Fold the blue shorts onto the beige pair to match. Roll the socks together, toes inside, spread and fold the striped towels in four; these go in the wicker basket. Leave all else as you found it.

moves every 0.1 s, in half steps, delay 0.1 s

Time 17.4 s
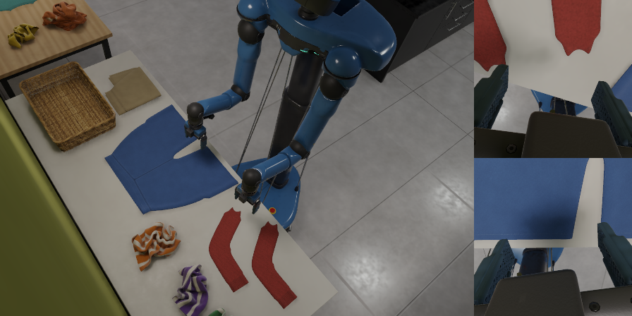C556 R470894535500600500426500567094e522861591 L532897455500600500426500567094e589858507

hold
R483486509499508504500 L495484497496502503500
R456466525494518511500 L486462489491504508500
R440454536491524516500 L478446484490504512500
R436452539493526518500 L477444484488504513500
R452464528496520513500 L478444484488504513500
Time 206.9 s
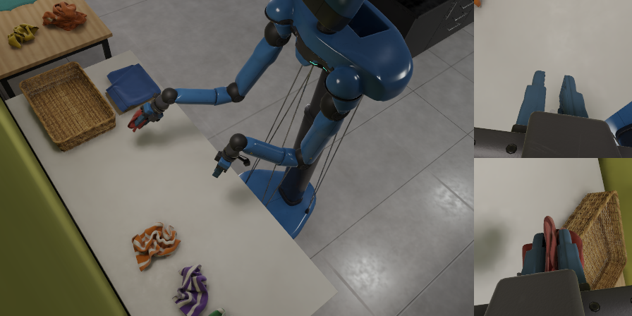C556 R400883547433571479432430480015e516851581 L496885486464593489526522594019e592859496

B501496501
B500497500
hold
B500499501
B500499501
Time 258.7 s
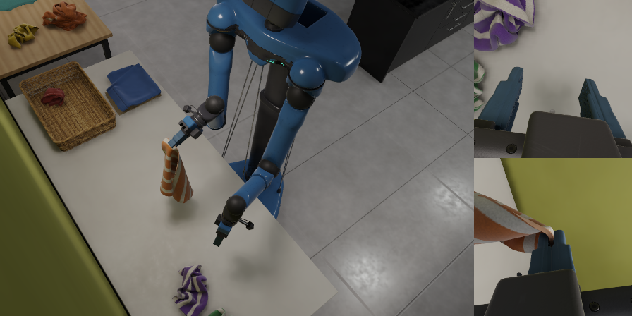C556 R451818474430547446463412471004e493860544 L503888410478596484535524591064e554863483

hold
hold
hold
hold
hold
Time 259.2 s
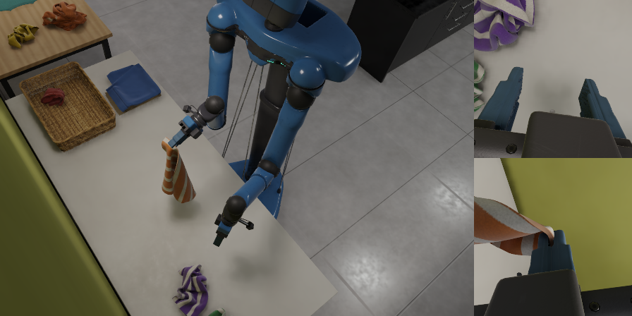C556 R451818474430547446463412471004e493860544 L503888410478596484535524591064e554863483

hold
hold
hold
hold
hold
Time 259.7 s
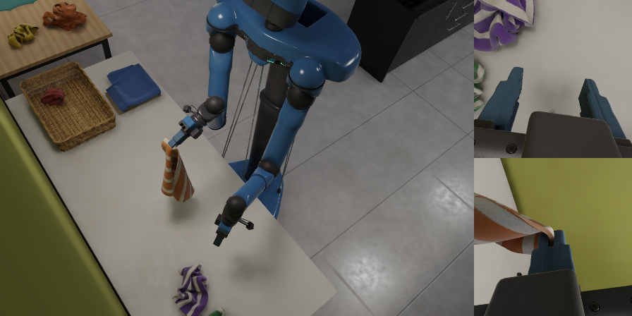C556 R451818474430547446463412471004e493860544 L503888410478596484535524591064e554863483

hold
hold
hold
hold
hold
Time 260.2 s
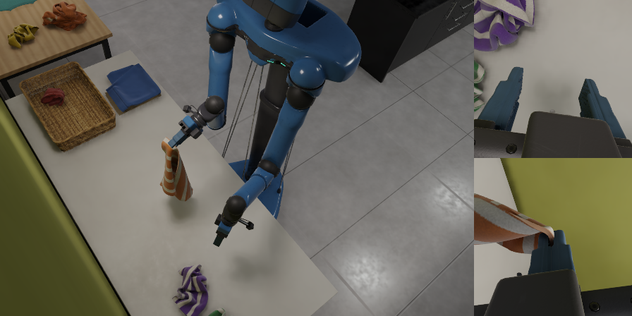C556 R451818474430547446463412471004e493860544 L503888410478596484535524591064e554863483

hold
hold
hold
hold
hold
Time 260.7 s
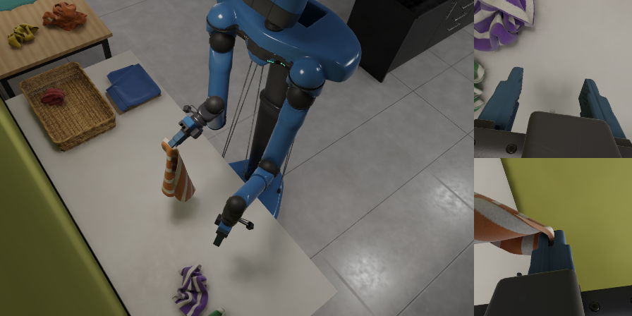C556 R451818474430547446463412471004e493860544 L503888410478596484535524591064e554863483

hold
hold
hold
hold
hold
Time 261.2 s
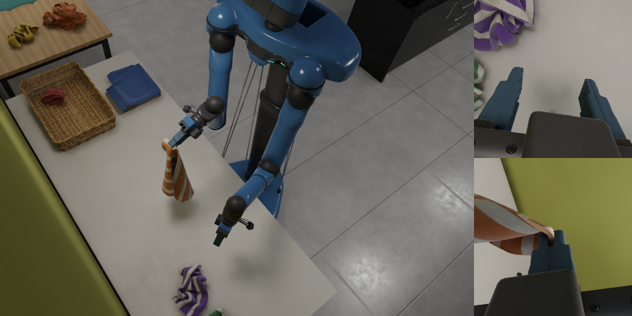C556 R451818474430547446463412471004e493860544 L503888410478596484535524591064e554863483

hold
hold
hold
hold
hold
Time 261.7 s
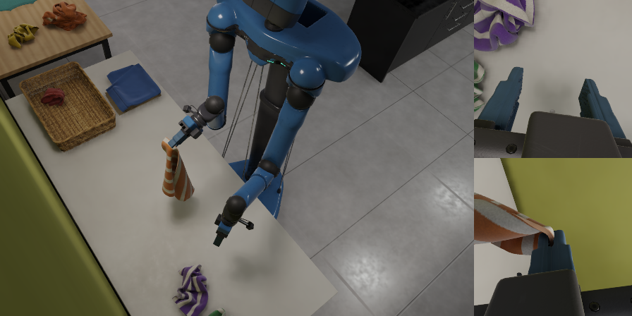C556 R451818474430547446463412471004e493860544 L503888410478596484535524591064e554863483

hold
hold
hold
hold
hold
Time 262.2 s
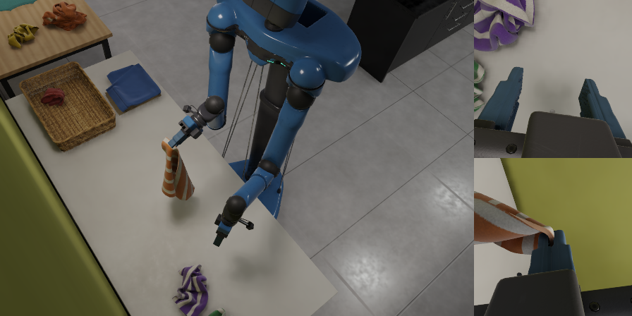C556 R451818474430547446463412471004e493860544 L503888410478596484535524591064e554863483

hold
hold
hold
hold
hold
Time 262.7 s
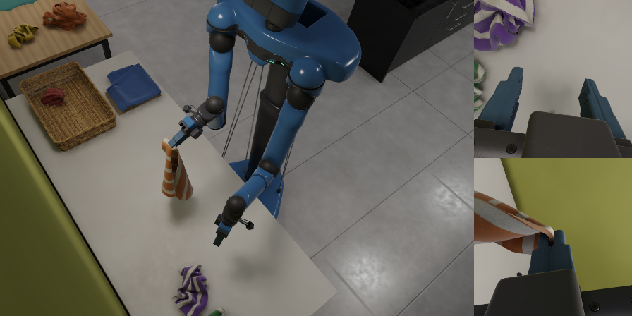C556 R451818474430547446463412471004e493860544 L503888410478596484535524591064e554863483

hold
hold
hold
hold
hold
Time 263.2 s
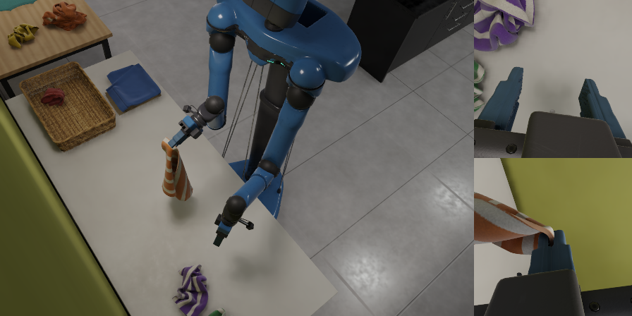C556 R451818474430547446463412471004e493860544 L503888410478596484535524591064e554863483

hold
hold
hold
hold
hold
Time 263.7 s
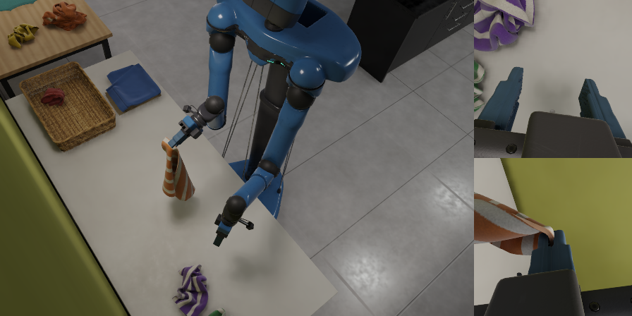C556 R451818474430547446463412471004e493860544 L503888410478596484535524591064e554863483

hold
hold
hold
hold
hold
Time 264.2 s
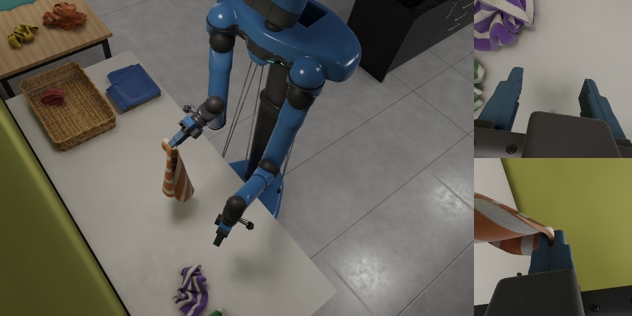C556 R451818474430547446463412471004e493860544 L503888410478596484535524591064e554863483

hold
R500498500496502499500 L496500511504500509500
R500498500493504495500 L492502520509502517500
R500498502488508490500 L492502524512504520500
R500498500481514485500 L492502524512504520500
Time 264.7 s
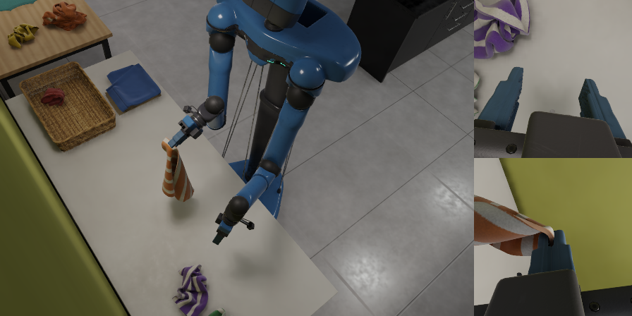C556 R450818473430547446460412475004e493860545 L502888413470595488534522591064e555863484

R502500500473518479500 L490500524512502520500
R502500500469520476500 L490500522512502520497
R500500502464524472500 L492502524512504522500
R500498502459528469500 L492502524512504522500
R500498500455530466500 L490500524512502520500
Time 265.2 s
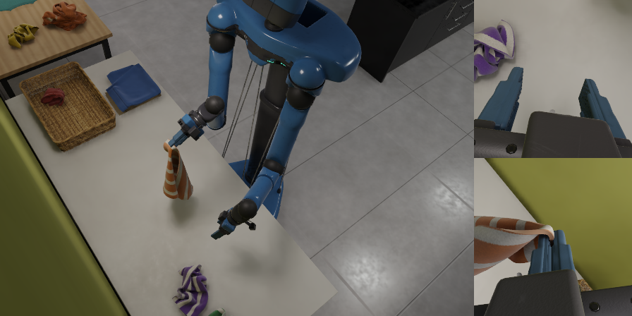C556 R451818473430547446439421510004e493860545 L500889419452588500533518593064e560865486

R500500500452532463500 L492500522512502520500
R500500502452534461500 L492500522512504520500
R500498500449534459500 L492500524512504520500
R500498500445536458500 L492500524512504520500
R500500502444536456500 L492500524512504520497
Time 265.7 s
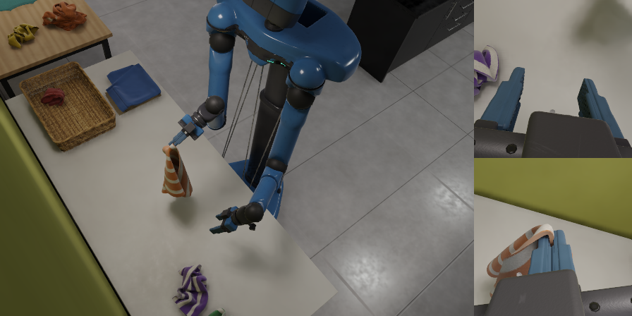C556 R451818473430547446429464561004e493859544 L497889426436576511533513594061e563867490

R500500502444536456500 L492500524512502520500
R500498500445538458500 L492498524512502520500
R500498500445538458500 L492498522512504520500
R500500500447536457500 L494498522512504520500
R500500500449534459500 L494498522512502520500
